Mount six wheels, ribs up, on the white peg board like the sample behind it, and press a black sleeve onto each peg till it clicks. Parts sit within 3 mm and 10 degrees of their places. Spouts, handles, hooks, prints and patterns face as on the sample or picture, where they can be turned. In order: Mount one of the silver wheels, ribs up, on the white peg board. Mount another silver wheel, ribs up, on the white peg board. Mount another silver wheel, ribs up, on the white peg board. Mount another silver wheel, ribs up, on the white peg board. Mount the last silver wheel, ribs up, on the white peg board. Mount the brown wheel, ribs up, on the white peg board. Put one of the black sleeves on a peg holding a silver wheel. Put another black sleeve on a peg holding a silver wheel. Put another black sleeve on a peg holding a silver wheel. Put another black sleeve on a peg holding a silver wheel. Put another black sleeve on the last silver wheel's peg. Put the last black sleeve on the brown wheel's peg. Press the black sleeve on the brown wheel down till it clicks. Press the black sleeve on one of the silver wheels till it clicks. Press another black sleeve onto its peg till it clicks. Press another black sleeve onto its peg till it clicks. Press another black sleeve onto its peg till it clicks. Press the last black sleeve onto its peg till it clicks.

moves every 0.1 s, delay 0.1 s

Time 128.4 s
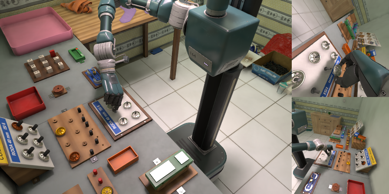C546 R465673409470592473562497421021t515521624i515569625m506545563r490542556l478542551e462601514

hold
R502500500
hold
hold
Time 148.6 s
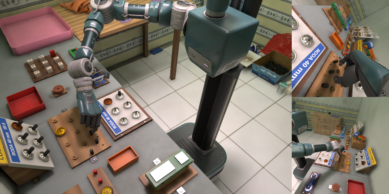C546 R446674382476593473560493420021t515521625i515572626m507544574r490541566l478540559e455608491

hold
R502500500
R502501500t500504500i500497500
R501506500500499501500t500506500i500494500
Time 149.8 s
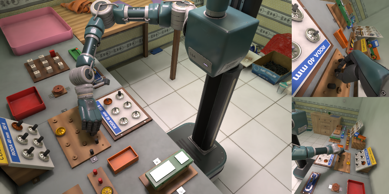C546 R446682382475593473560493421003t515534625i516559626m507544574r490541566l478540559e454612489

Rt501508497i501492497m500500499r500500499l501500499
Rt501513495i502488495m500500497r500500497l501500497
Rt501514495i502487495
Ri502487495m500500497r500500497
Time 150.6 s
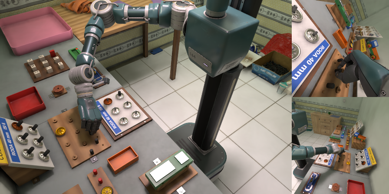C546 R446680382475593473560493420001t515535624i516558626m507544568r490540561l479540555e455612489

R507481506
R514479514
R523480524
R530484532500499500500
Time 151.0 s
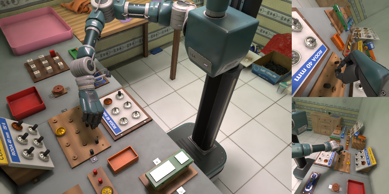C546 R449672386475593473560493421001t515535624i516558626m507544566r490541559l479541553e455608493

R535489536e511486538
R535493537500499500500t501508498i501493498e513490538
R536496537t501509498i501492498r500501499
R536499538501499500500t501510497i501490497m500500498r500501498l500501499
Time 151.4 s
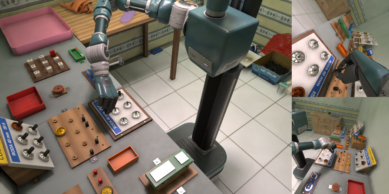C546 R462668401474592472561493421001t515535624i516558626m507544566r490541559l479541553e459602508

R536501538t501511497i502488496m500501498l500501498
R534504536t501512496i502487495m500501498r499501498
R528507529500499500500t501511497i502489496
R521508520t501507498i501493498
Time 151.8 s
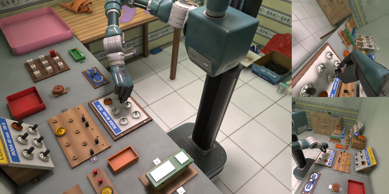C546 R476669416474593472562493422001t515535624i516557625m507545564r490542557l478542551e467603523

R512506510t501506498i501495498m500499501r500500501l500500501
R505503503t501507498l501499501
Ri501494498m500499502
Rr500500501l501499501
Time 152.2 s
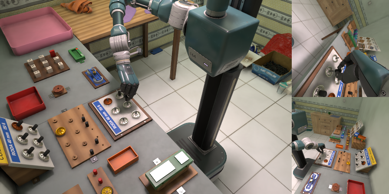C546 R480672420475593472562493422001t515535624i516558625m507544565r490542557l478541552e470605529

R502500500
R503503501
R503506502
R502507502
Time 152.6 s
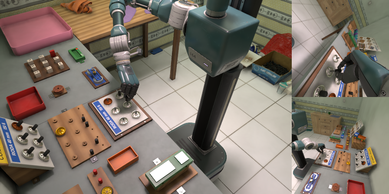C546 R480672420475593472563493422001t515535624i516558626m507544566r490542558l479541553e470606529

R502505501
R502504500e500499499
R502504499e499499498
R501503499e499498499
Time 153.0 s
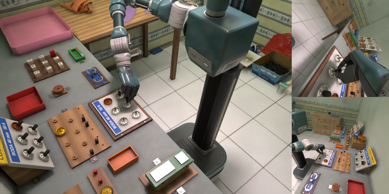C546 R480675421475593472563493422001t515535624i516558626m507544566r490542558l479541553e471606529

hold
hold
hold
R502503500
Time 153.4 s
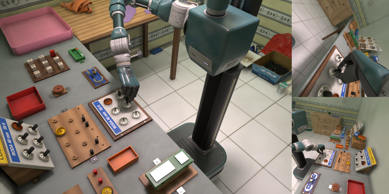C546 R480675421475593472563493422001t515535624i516558626m507544566r490542558l479541553e470605528

R502507500
R502507500
R501505499
hold
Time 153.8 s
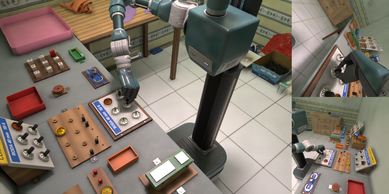C546 R480678421475593472563493422001t515535624i516558626m507544566r490542558l479541553e470606528

R502501500
hold
Rt502505499i501493498
Rt502504499i501495498
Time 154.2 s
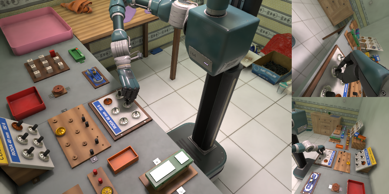C546 R480678421475593472563493422001t515535624i516558626m507544566r490542558l479541553e470606528

Rt500501500i500498500
R502499500t500499500i500501500
Rt500499500i500501500
R501499499t500498500i500502500
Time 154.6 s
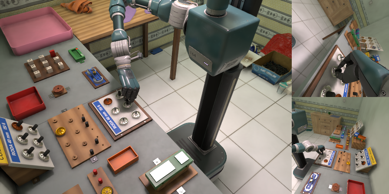C546 R480678421475593472563493422002t515534625i516559626m507544566r490542558l479541553e470606528

Rt500497500i500503500
R501499499t500494500i499506500m500500501r500499501l500500501
R502496499t500490500i499511500m500499505r500500502
R502492499t500491500r500500502l500499502
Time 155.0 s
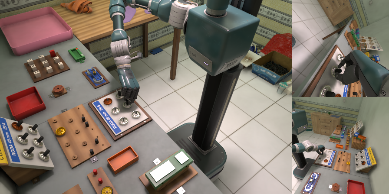C546 R480678421475593472562493422009t515530624i516563626m507544566r490542559l478540553e470606528

R501486499m499500505r500500502
R500482498r500500502l500500502
R496480490500499500500m500500502r500500502l500500502
R491481479500497500500m500500502r500500502
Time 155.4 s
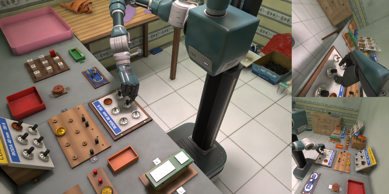C546 R480672420475593472562493422020t515522624i515572626m506543572r490542561l478540556e470605529

R484487465500497500500m500500502r500500502l500500502
R479492455500497500500r500500502
R477497450500497500500l501500502e476494449
R477500450500496500500r500499501
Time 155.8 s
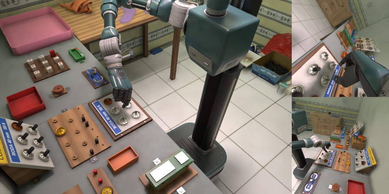C546 R472667405476593471566493425020t515522624i515572626m506543574r490542564l478540558e463602517

R477502451499496501500r500499501
R477504451499497501500l500499501
R477505451499497501500r500499501
R477506451500497500500
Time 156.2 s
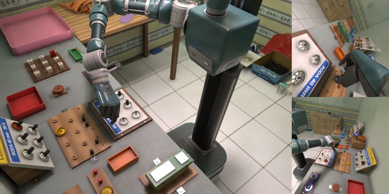C546 R462668385478593470570493429020t515522624i515572626m506543574r490541565l479539559e456603496

R477509452500497500500
R478511453499497501500
R482513462499497501500
R488512473500497501500
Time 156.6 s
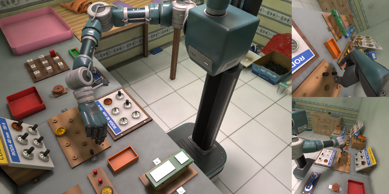C546 R453672365479593468573493432020t515522624i515572626m506543574r490540566l478539560e454610476

R494508487
hold
hold
hold
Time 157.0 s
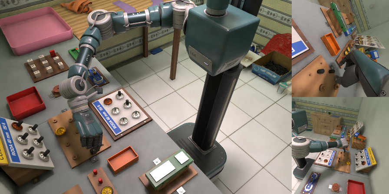C546 R450675360480593468574493433020t515522624i515572626m506543574r490540566l478539560e455614468

R501506500499500500500t501503500i500495499
R501512500499501501500t501505500i500493499
R500514500t500505500
R501511500t500505500i500496500
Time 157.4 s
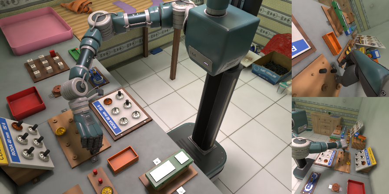C546 R450678360479592467574493433014t515526624i515567625m506543574r490540566l478539560e455615468

R501508500t500504500i500496500
R502506500t500504500i500496500
Rt500504500i500496500
Rt500505500i500496500
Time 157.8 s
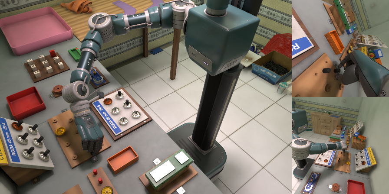C546 R450681360479592467574493433007t515531624i516562625m506543574r490540566l478539560e455617468

Rt500505500i501496500
Rt500505500i501496500
Rt500501500i500499500
Rt500505498i500494498m500500499r500500499l501501499
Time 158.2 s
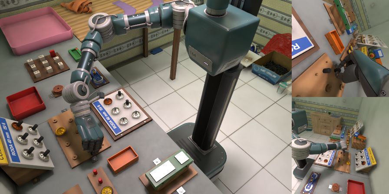C546 R450681360479592467574493433002t515535625i516559626m506543574r490540566l478539560e455618468

Rt501510496i501490496m500500497r500500497l501500497
R501497500t501513495i502488495l501500497
R501493500i502489496m500500497r500500497l501500497
R501488500i502489496m500500497r500500497l501500497
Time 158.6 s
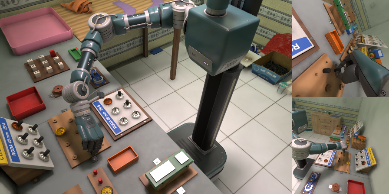C546 R450681360479592467574493433000t516536624i516558625m506544571r490540563l479539557e455617468

R503485501m500500497
R509481508m500500497r500500497l500500498
R517479518500499500500
R526480530m500500497r500501497l500501498
